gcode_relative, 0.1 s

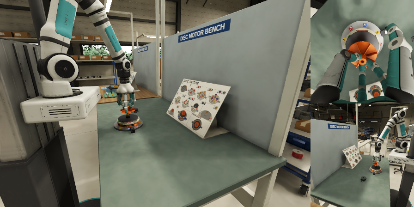R 311 220 124, 2 -1 -100, 96 27 2, 15, tips 0 -14 144, 90 -29 145, 9 13 145, -9 13 145, -90 -29 145. Base. Camera 334 -635 389, 17 94 -28, 98 -18 -1

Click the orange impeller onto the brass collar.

G91 G1 X0.4 Y0.2 Z-2.0 A0.0 B0.0 C0.0 S0.5
